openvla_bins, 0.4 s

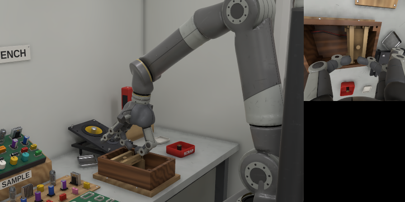R -62 165 1310, -15 93 33, -78 -31 54, 15, tips 0 -20 157, 30 111 169, 0 18 160, -30 102 174. Base. Camera 1341, 1 -97 -23

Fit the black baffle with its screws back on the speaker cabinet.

101 103 160 112 199 149 26 128 128 129 128 132 124 128 128 128 128 135 122 128 128 128
